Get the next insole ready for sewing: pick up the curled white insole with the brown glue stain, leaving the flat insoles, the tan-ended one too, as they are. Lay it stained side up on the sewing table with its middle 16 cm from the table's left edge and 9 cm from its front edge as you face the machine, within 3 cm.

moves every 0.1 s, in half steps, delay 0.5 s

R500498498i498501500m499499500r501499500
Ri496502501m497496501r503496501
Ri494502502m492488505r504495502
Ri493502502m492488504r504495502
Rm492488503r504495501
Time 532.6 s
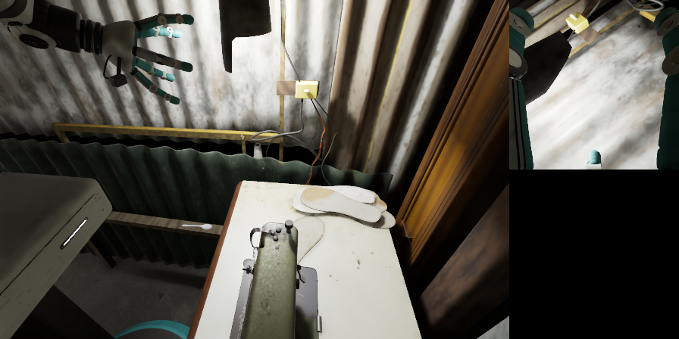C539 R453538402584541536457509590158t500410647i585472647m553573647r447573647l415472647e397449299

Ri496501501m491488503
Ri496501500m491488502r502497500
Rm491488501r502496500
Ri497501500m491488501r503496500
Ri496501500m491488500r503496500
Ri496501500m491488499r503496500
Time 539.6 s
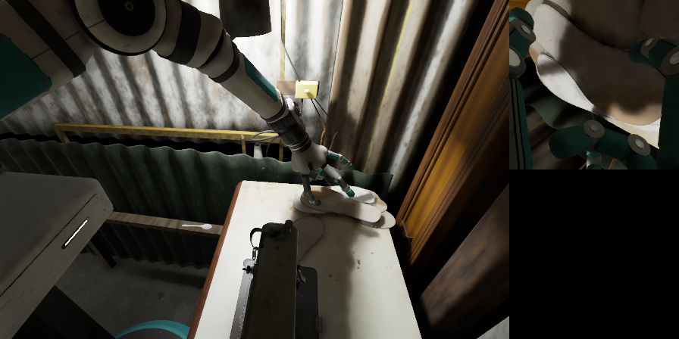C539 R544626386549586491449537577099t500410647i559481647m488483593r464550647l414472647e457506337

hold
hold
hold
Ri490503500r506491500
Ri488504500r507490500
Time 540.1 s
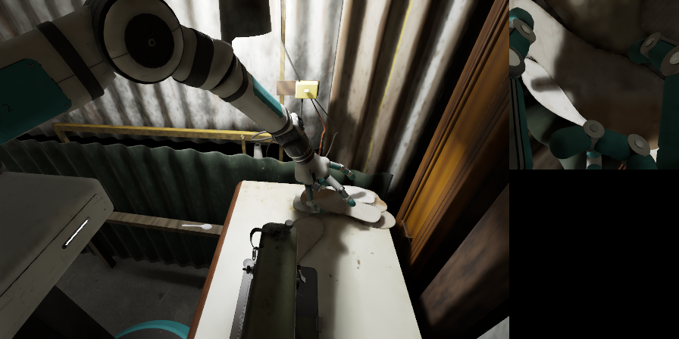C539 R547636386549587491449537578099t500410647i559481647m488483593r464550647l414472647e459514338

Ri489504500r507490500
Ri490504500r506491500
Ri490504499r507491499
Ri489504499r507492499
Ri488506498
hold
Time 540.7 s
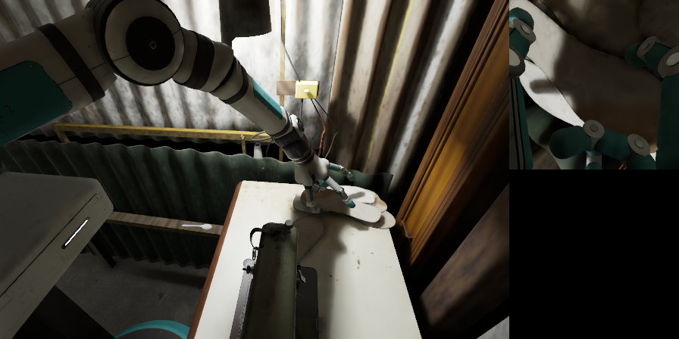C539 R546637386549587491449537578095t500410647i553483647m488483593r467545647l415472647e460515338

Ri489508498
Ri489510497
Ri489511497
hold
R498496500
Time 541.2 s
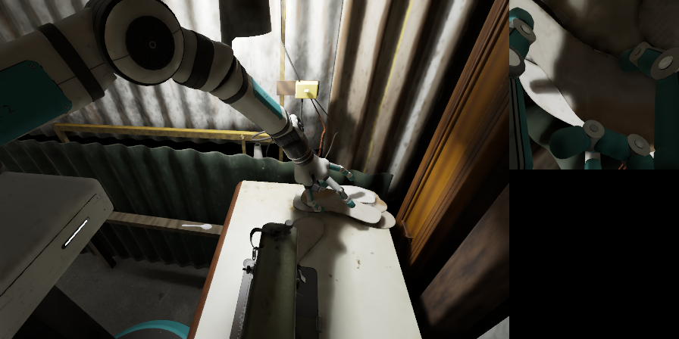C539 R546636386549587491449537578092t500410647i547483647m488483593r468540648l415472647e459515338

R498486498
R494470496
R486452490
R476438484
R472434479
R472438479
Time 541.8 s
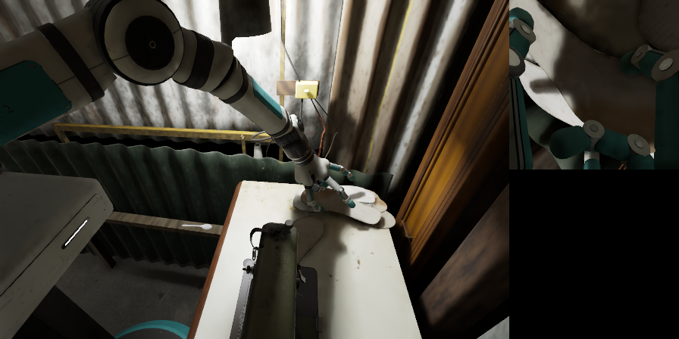C539 R546636386549587491449537578093t500410647i548486647m488483593r467540648l415472647e459514338

R478452484
R486466490
R492482494
hold
hold
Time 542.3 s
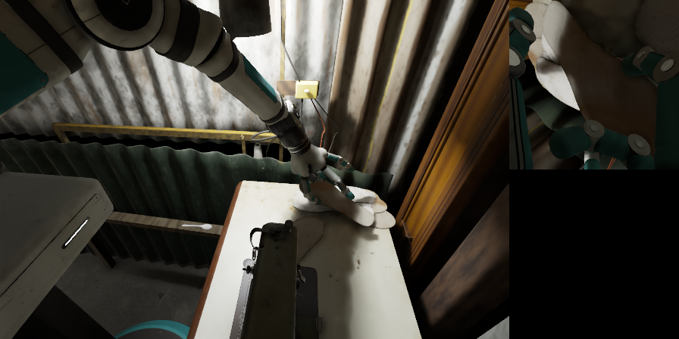C539 R542624383550586492449537578093t500410647i548488647m488483593r467541648l414472647e456501336

hold
R486496496498490502500
R472496491498478506500
R458496485498466508500
R448496481496456508500
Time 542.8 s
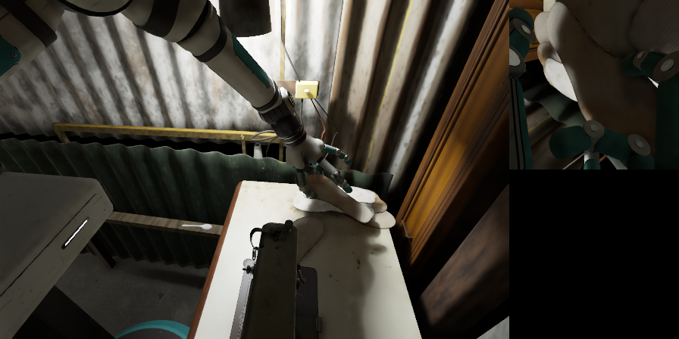C539 R539617381549587492449537578093t500410647i548488647m488483593r467541648l415472647e453494333

R440496481496452508500
R438496481496450508500
R438496479498450506500
R438496479500450504500
R438498479500452502500
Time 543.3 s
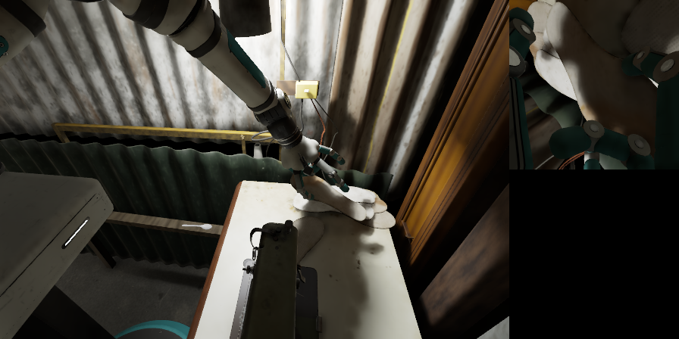C539 R534617380547588497437536569093t500410647i548488647m488483593r467541648l414472647e452489331

R438498479502454500500
R436500481502454498500
R436502481502454496500
R436506479502454494500
R436514479504456492500
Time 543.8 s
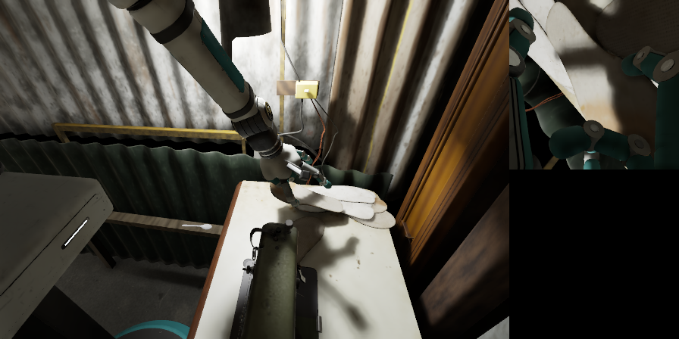C539 R518616376539591515411533531093t500410647i548488647m488483593r467541648l414472647e447478324

R438528481504458492500
R444544483500462496500
R464560489498476500500
R484570494498490504500
R494568496498496504500
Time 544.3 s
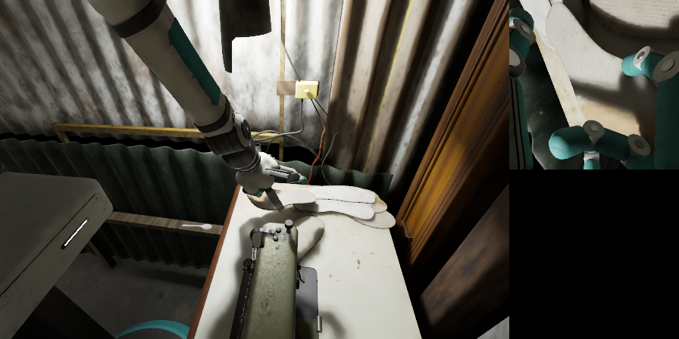C539 R502616371531589532407536491093t500410647i548488647m488483593r467541648l414472647e444472319

R498556498
R498538498
R498522498
R498508498
hold
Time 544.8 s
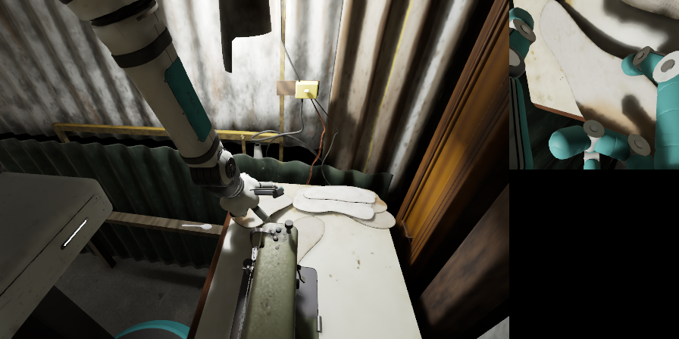C539 R491630368524589540414538467093t500410647i548488647m488483593r467541648l414472647e449478322

R498498500
hold
hold
hold
Ri513496500r492511500
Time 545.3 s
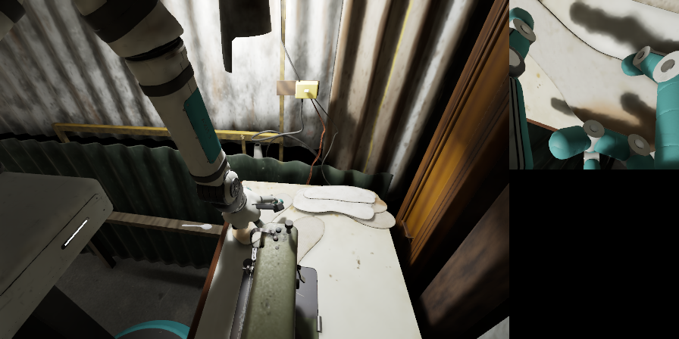C539 R491640368523589539413537466093t500410647i548488647m488483593r467541648l414472647e454486325

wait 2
Ri512494499r494510498
Ri507495499r499505499
Ri504496499
Ri500498500r502500500
hold
Ri499499500
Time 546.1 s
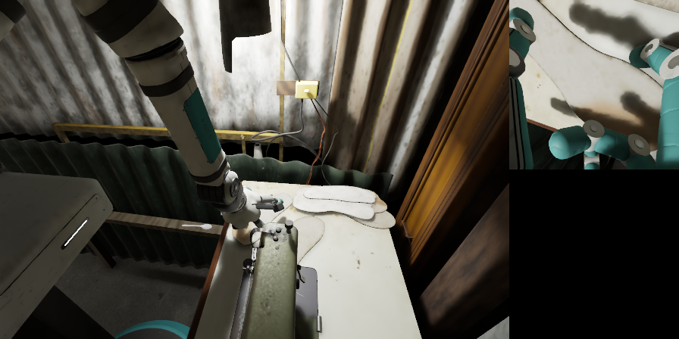C539 R491640368523589539413537466100t500410647i559485647m488483593r460550648l414472647e454486325

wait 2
R498466496t500513500i508497500m516523539r496506500l514505500
R496434494t500510500i511496500m547565556r494509500l511504500
R492412490t500505500i513496500m555576549r492511500l505501500
R490408484t500494499i512496499m546562522r493510499l494498499
R488412482t500491500i511497500m529540500r493510500l490497500
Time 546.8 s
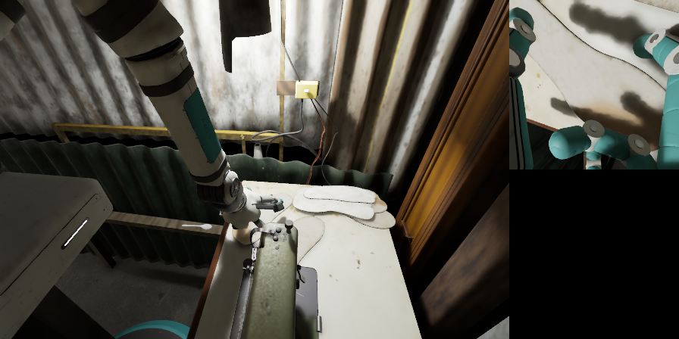C539 R491640368523589539413537466103t500410647i564479647m488483593r460554647l414472647e454486325

R488426482t500495501i509497500m517523496r495508500l492497500
R490448484t500496500r497504500
R494470490t500497500
R496488496t500498499
Ri499500500
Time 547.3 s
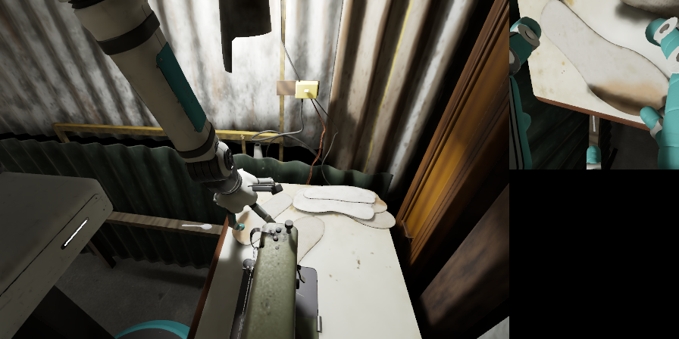C539 R489621366523589540414537466140t500416647i579474647m540555650r451567647l421474647e445473318

R498498498t500501500
hold
hold
hold
hold
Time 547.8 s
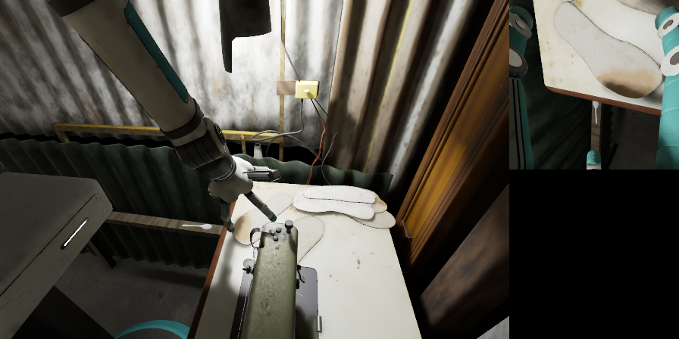C539 R488611363523589539413537466158t500409647i586472647m553572647r447572647l414472647e438464311

hold
hold
hold
hold
hold
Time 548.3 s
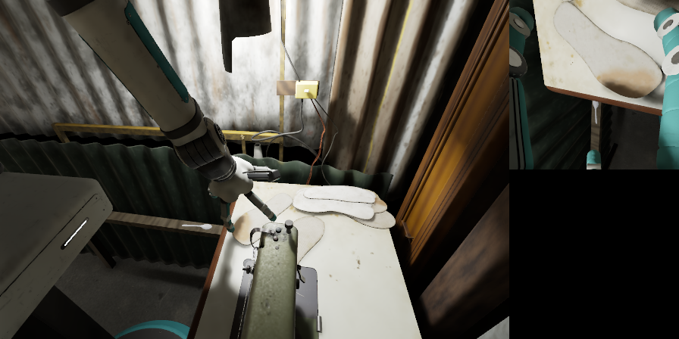C539 R488611363523589539413537466158t500410647i585472647m553572647r447572647l414472647e438464311

hold
hold
hold
hold
hold
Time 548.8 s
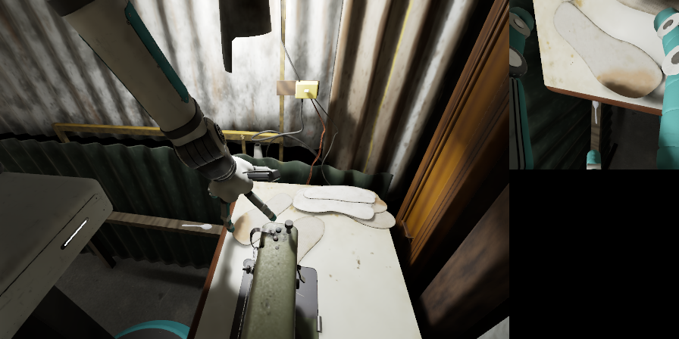C539 R488611363523589539413537466158t500410647i585472647m553572647r447572647l414472647e438464311

done
